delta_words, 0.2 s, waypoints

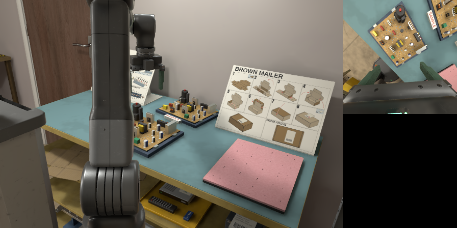R -86 332 983, 0 100 0, 92 0 40, 110. Base. Camera 568, 1 41 91, 100 -3 0

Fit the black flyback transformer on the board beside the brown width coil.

done
